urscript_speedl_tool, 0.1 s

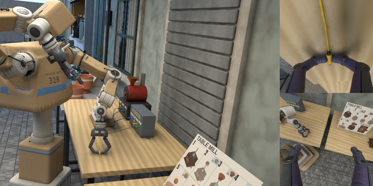R -248 243 1156, 54 81 25, 51 -7 -86, 126, tips 0 -74 146, 0 74 147. L -163 711 1435, 4 95 -31, 99 0 12, 7, tips 0 19 129, 0 -4 129. Base. Camera 710, 2 23 97, 100 -9 0

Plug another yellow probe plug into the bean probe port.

speedl(in_tool([0.000, 0.000, 0.000, 0.00, 0.00, 0.00]), a=5) # right
rq_move(0) # right
set_thumb([0.000, 0.000, 0.000]) # right
set_index([0.000, 0.000, 0.000]) # right
speedl(in_tool([-0.003, 0.002, -0.007, 0.00, 0.00, 0.00]), a=5) # left
rq_move(255) # left
set_thumb([0.000, -0.020, -0.011]) # left
set_index([0.000, 0.030, -0.033]) # left
set_base([0.000, 0.000, 0.00])
